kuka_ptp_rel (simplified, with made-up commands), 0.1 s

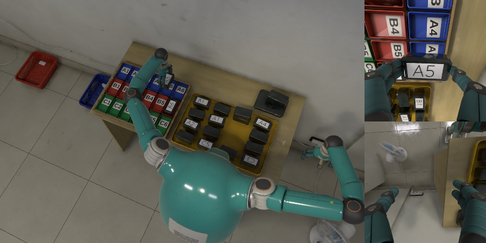R joints 77 110 -73 118 102 -75 -63, 349 -444 212, 0 -1 -100, 1 100 -1, 110, tips 0 -64 146, 12 63 146, -12 63 146. L joints 72 69 -58 61 -92 85 6, 552 468 136, 0 -2 -100, 100 -2 0, 94, tips 0 57 146, 12 -54 147, -12 -54 147. Torso joints 467. Base. Camera -323 -130 1753, 36 22 -90, 40 -91 -6

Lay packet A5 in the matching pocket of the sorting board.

R: GRIP(110.7)
L: PTP_REL {A1 -0.07, A2 -0.46, A3 -0.24, A4 -0.73, A5 -0.23, A6 -0.27, A7 0.12}
L: GRIP(78.9)
